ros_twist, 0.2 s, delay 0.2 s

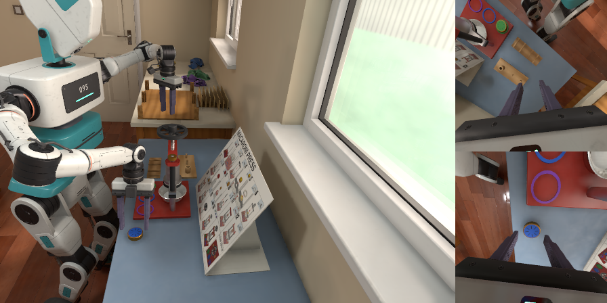R 414 -212 50, 7 -25 -97, 97 24 1, 70. L 340 310 267, 0 0 -100, -92 39 0, 44. Base. Camera 798 -891 786, -11 86 -49, 98 18 9

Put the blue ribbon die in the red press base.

right_twist: {linear: {x: 0.001, y: 0.000, z: -0.063}, angular: {x: 0.00, y: 0.00, z: 0.00}}
right_gripper: {position: 0.030}
left_twist: {linear: {x: 0.000, y: 0.000, z: 0.000}, angular: {x: 0.00, y: 0.00, z: 0.00}}
left_gripper: {position: 0.044}
cmd_vel: {linear: {x: 0.000, y: 0.000}, angular: {z: 0.00}}
